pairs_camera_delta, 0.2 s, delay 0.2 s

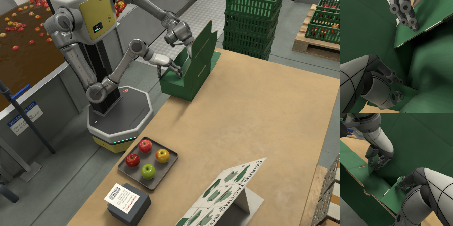R 0 -208 1416, 30 67 68, 92 -1 -40, 102, tips 9 -9 133, 24 104 137, 6 114 135, -11 113 131. L 172 -249 1476, 45 62 64, -25 -60 76, 0, tips 17 -42 133, 29 -54 135, 5 -56 134, -11 -57 130. Base. Camera 1812, -10 -66 -75

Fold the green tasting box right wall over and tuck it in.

R: position x=-26 y=+6 z=+3 rotation rx=-1.6 ry=-6.9 rz=-11.4 grip=-1 thumb thumb_x=+0 thumb_y=-1 thumb_z=+0 index index_x=+1 index_y=+0 index_z=+0 middle middle_x=+0 middle_y=-1 middle_z=+1 | L: position x=+0 y=+4 z=+4 rotation rx=+0.1 ry=-0.5 rz=+0.3 thumb thumb_x=-8 thumb_y=-31 thumb_z=-15 index index_x=-9 index_y=+17 index_z=-9 middle middle_x=+0 middle_y=+8 middle_z=-4 ring ring_x=+0 ring_y=+3 ring_z=-1 | base forward=+0 left=+0 turn_left=+0.0
